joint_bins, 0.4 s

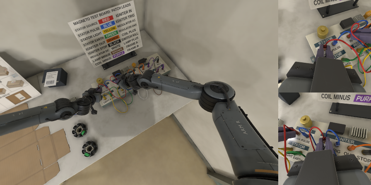R joints 70 13 -99 74 -22 -15 84, 609 122 70, 45 60 -67, 80 -60 0, 11. L joints 82 57 -123 113 -6 -45 106, 546 244 69, 73 -10 -67, -14 -99 0, 11. Torso joints 427. Base. Head -3 66. Camera 221 -2 737, 40 -2 -92, -5 -100 0

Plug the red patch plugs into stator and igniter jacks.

127 129 127 130 125 126 129 0 125 128 130 129 125 124 129 0 128 128 128 128 128 128
